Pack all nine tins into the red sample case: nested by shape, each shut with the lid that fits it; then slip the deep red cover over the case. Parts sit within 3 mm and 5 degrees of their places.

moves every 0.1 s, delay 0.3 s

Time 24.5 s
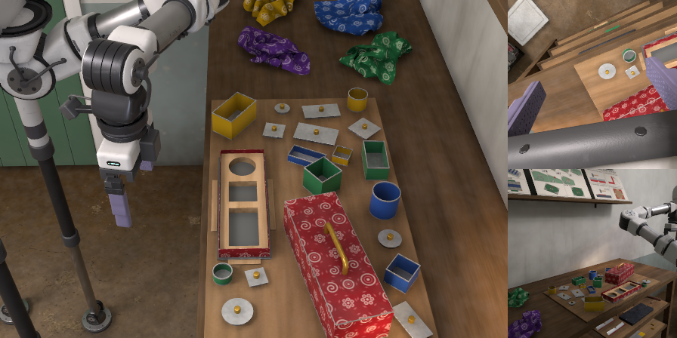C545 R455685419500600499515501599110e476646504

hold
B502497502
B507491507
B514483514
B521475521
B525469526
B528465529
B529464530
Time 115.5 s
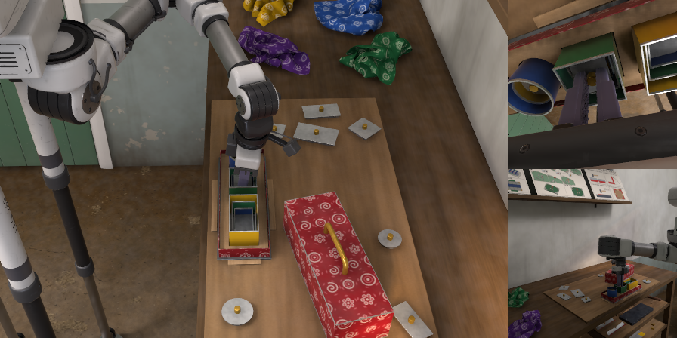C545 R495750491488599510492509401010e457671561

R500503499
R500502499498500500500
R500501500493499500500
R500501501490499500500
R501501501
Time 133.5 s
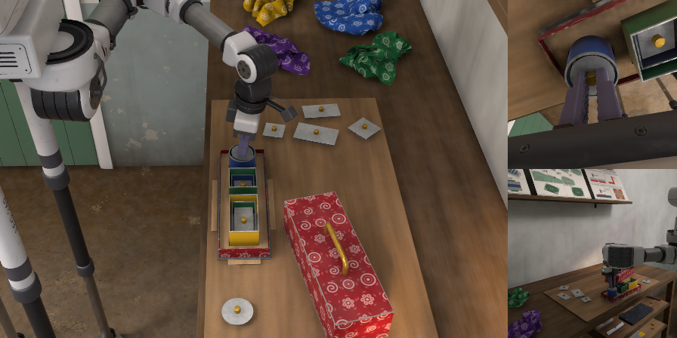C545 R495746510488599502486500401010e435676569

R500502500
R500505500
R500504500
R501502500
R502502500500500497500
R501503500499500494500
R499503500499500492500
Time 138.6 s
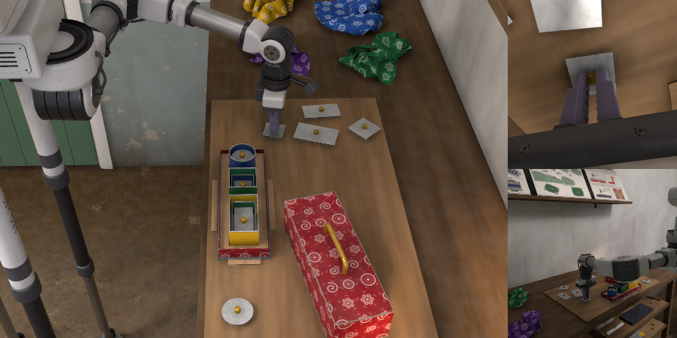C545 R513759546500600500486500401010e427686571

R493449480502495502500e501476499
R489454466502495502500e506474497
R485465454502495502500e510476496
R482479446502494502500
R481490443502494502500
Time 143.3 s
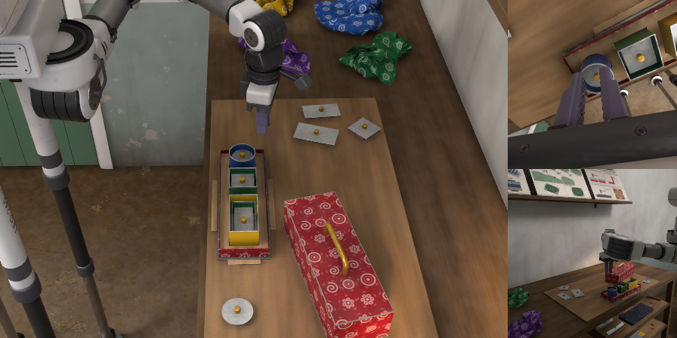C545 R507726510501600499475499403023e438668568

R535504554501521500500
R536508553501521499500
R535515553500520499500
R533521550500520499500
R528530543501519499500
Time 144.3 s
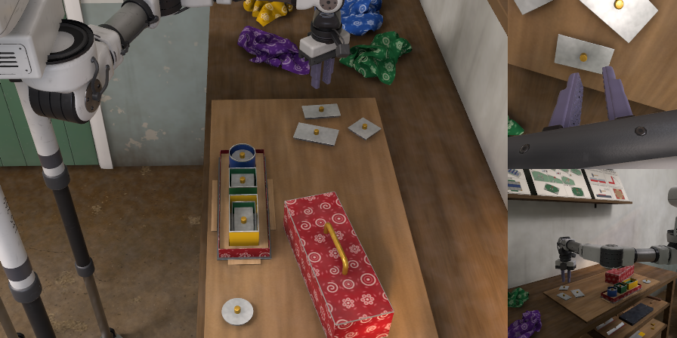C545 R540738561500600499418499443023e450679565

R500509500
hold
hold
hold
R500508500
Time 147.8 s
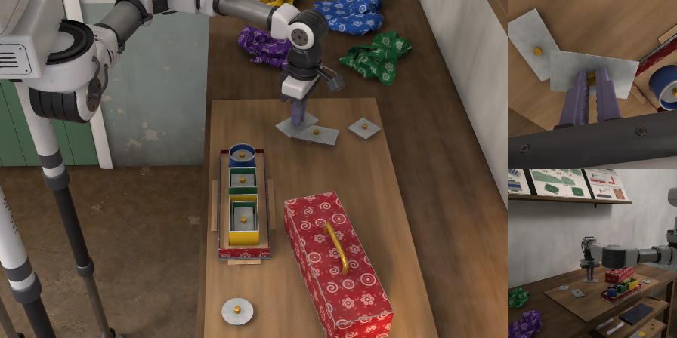C545 R523739524496600499459497409010e446679567

R474500445500477503500
R474500445501478502500
R474500446501478502500e528499486
R475500448501478503500
R478500454500481502500
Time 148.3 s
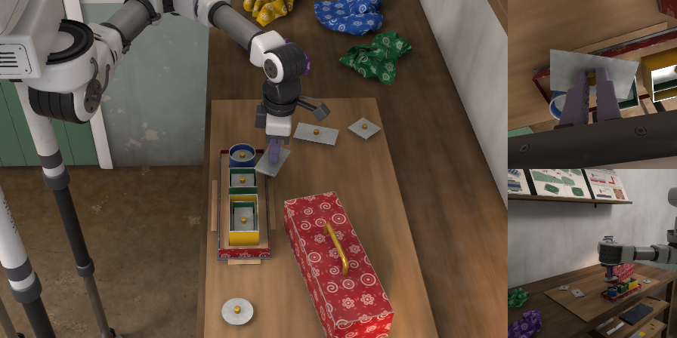C545 R511739497494600497497497400010e453676563

R482502462500485502500
R489509477500491501500
R496515491
R500516498
R500513500
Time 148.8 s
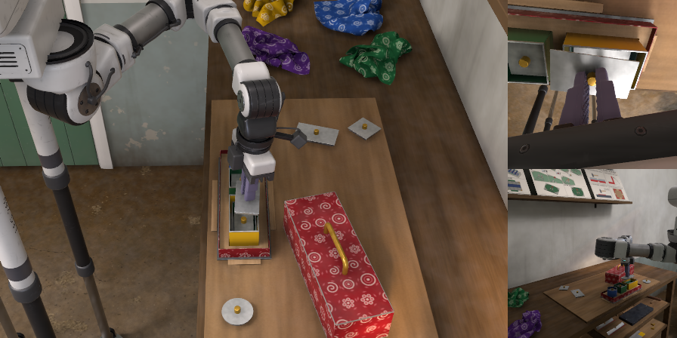C545 R497739468491600496537499407010e469675554

R500507500
hold
hold
hold
R500502500
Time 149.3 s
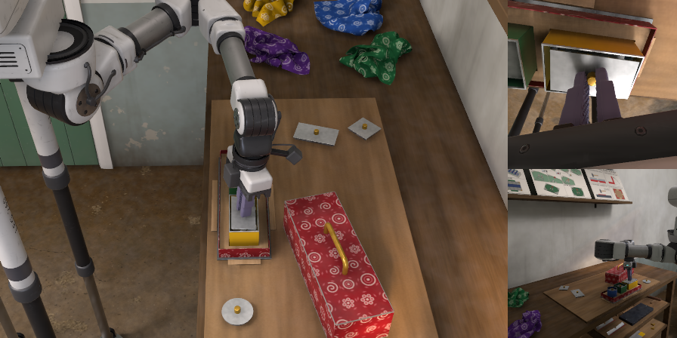C545 R495746465491599495539499408010e471678553

R500505500
R500504501
R500502502
R500501502502500500500
R500501500504500500500
R501501499
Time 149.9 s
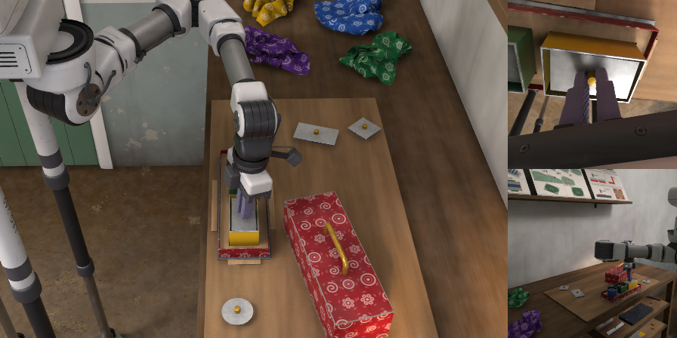C545 R496747465491599495539499408010e471678553

R502501500
R501502500500500498500
R500502500500500495500
R499503500501500494500
R498503500501500494510
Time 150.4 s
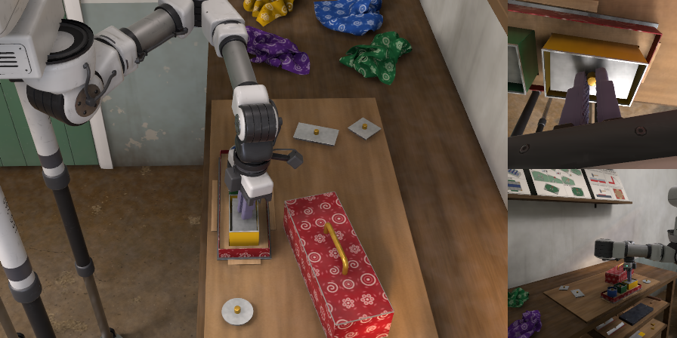C545 R496748466491600499539502408010e473677551

R499502500500500496507
hold
hold
hold
hold
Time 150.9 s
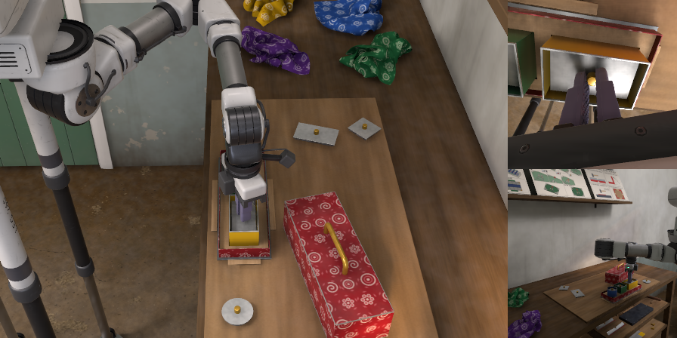C545 R496749466500600499539499408010e472677552

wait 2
R500486499
R500471495
R499465479
R498467463500500500506
R498478449e540489457
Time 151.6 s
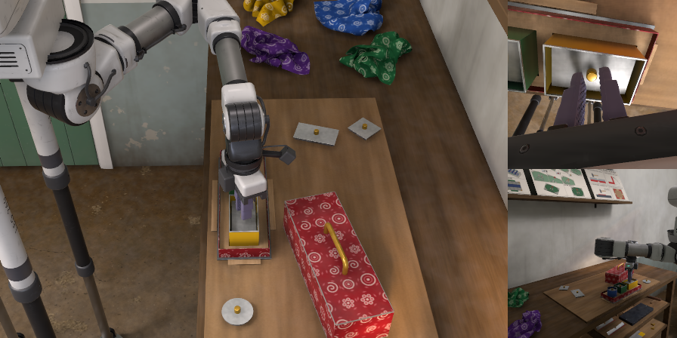C545 R496745465500600499540499408017e472675552

R497489442501500500500e545495447
R497498438
R497506439
R498516446
R498525456
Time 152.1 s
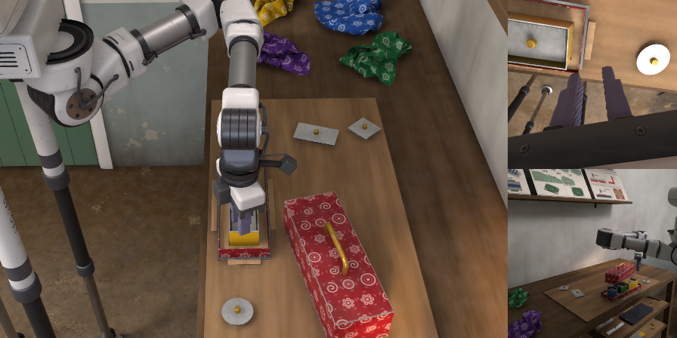C545 R494733444500600500539500408023e488668534

R499529472
R499529485
R500524494
R500516498
R500508500
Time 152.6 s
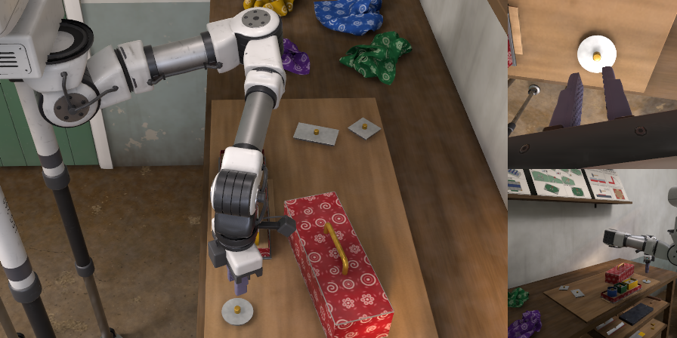C545 R493744417500600501540501408023e502672507

hold
hold
hold
R501508500
R500516500
R500518500
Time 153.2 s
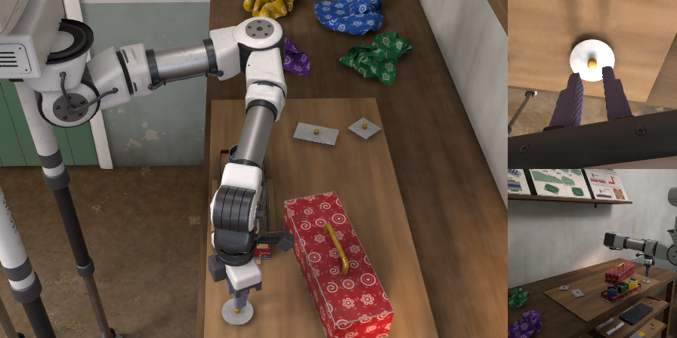C545 R493750416500600500539500408023e503676505

R500517500
R500513500
R500509500
R500504500
hold
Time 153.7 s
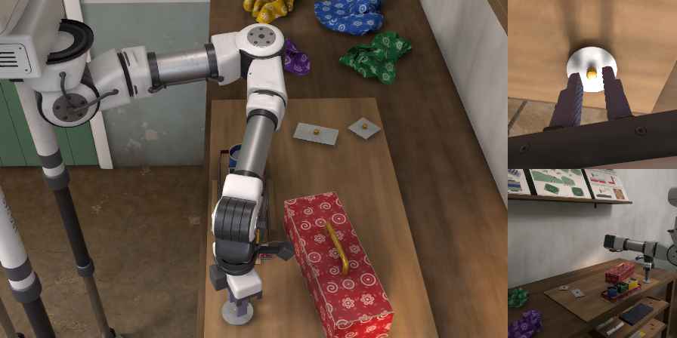C545 R493757416500600500539500408023e503679504

R499500500500500500477
hold
hold
hold
hold
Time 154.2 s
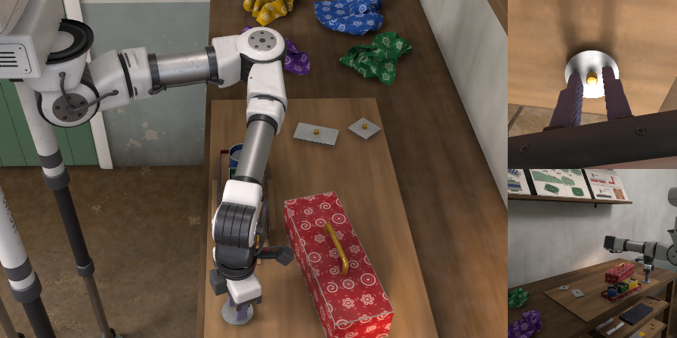C545 R493759416500600500540500408023e503681504

hold
hold
hold
R500486502
R500472506
R501464520500500501500e491483526
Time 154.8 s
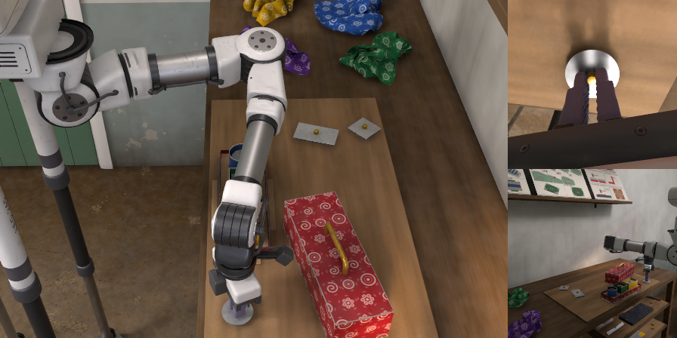C545 R493759416500600500539500408010e503681504

R501463536499500502500e483484543
R500469549499500502500e475486555
R500479556500500502500
R500488559500500503500
R501492560
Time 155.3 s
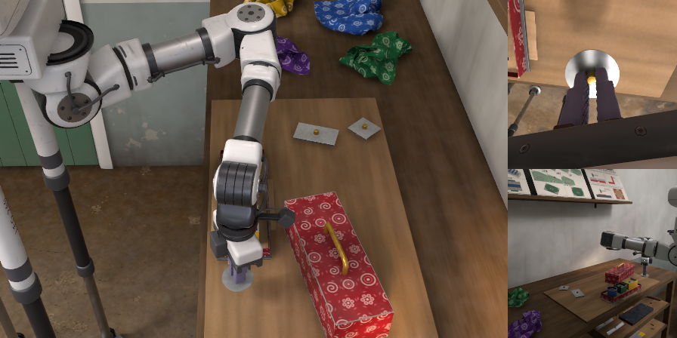C545 R493745425499600499539499408010e499674515

R501495561499500502500
R501498561499500502500
R500500560500500502500e445507544
R500501560500500502500
R501501560
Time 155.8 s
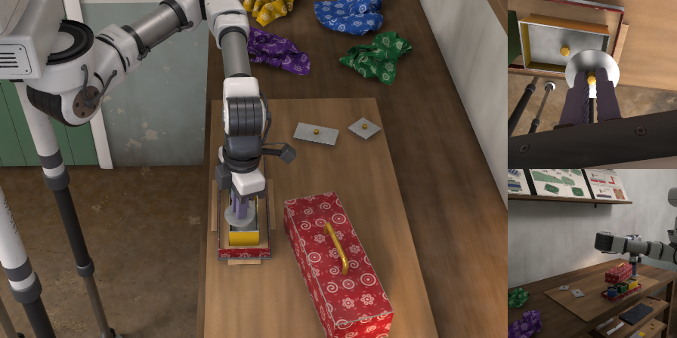C545 R494738460496600497540499408010e477670546

R501501559500500502500
R501502555
R501503549500500501500
R500504540500500501500
R500506531500500501500
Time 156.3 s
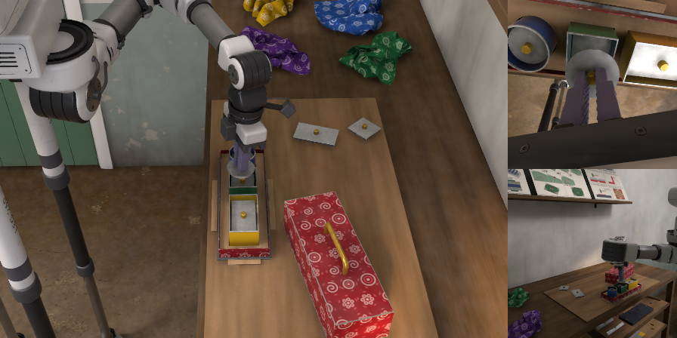C545 R494738493492600496539499408010e446673566

R501508519
R501508508
R500505502
hold
hold
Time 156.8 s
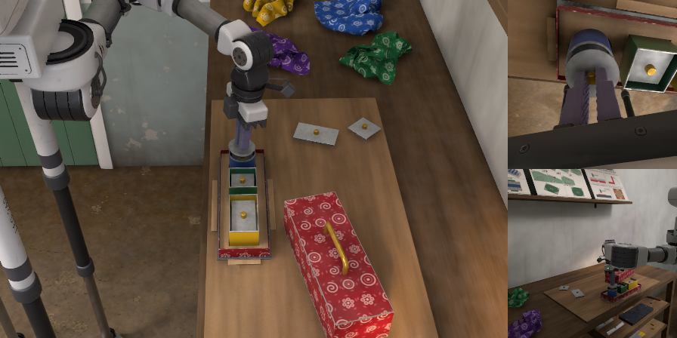C545 R494741510491599496539500408010e430674570

hold
R500502499
R500504500
R500504500
R501503500499500500500
R502502500500500499500
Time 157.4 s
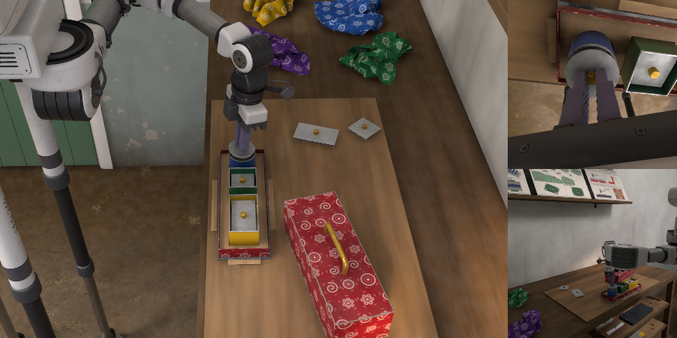C545 R494743510491600496539500408010e430675570

R501502501501500497500
R499503500502500495500e492504502
R499504499503500493500
R499503499503500494510
R499502500501500497507
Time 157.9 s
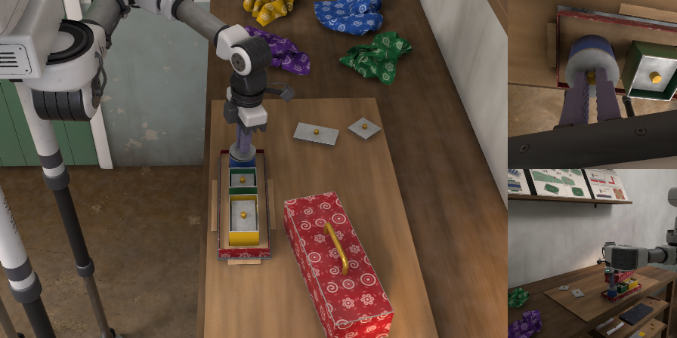C545 R495744511493600496539499408010e430676570

hold
hold
hold
hold
hold
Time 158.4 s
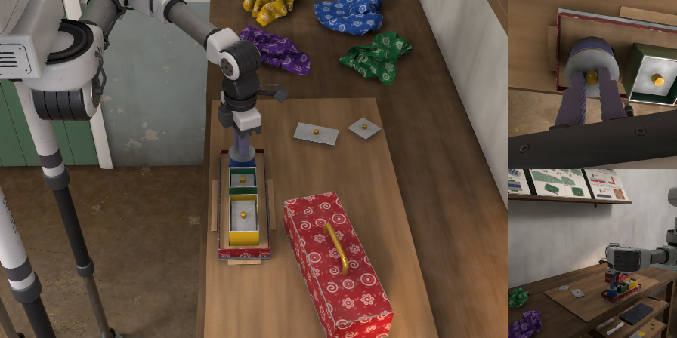C545 R494745510501600499539499408015e427677571

hold
R503485502500498500500
R508471506501495500500
R522468516501491501500
R538472527500488501506
R548482534500487500500
R551492537500486500500
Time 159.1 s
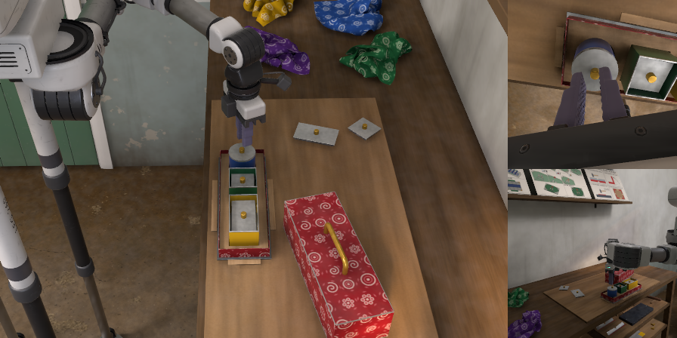C545 R497737512501600500544500410017e427674570

R552500538500486500500
R551508538501486500500
R545520534501486499500
R537529527501487499500
R525533518501490499500
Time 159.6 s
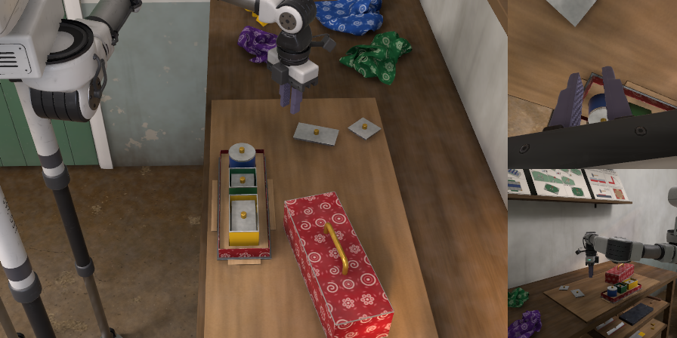C545 R523731531499600499566500424023e439670568

R514532510501492499500e512520497
R506526504501495499500
R502518501
R500509501500499500500
R499503500
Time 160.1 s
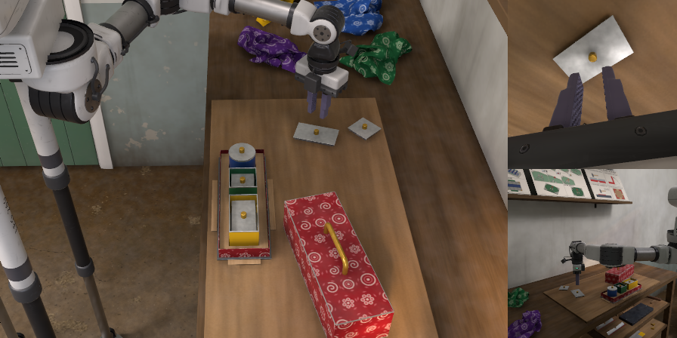C545 R538746542500600500579500439023e451678565

hold
R500500500
R500501500
R500508500
R500516499
R500518499
